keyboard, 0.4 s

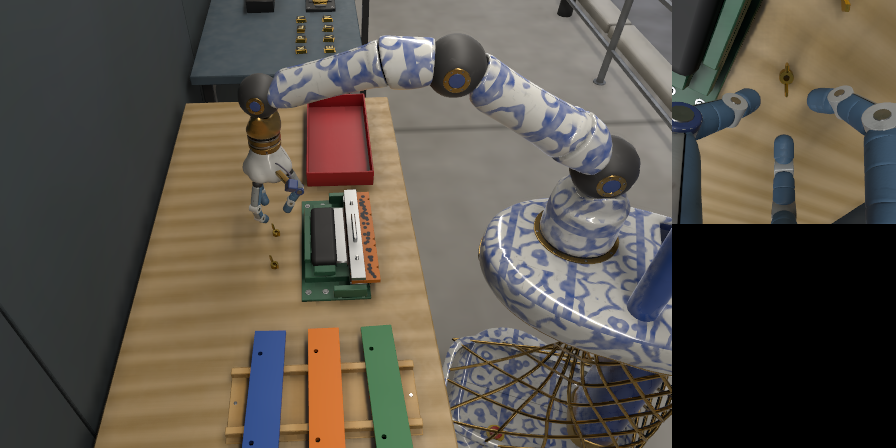R -136 758 803, -1 100 -4, -100 -1 -8, 42, tips 0 -29 147, 25 14 146, -25 14 147. Base. Camera 822, -1 71 71, 100 1 0

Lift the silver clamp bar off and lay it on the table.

> d92 r25 s27 i1 e1 j1
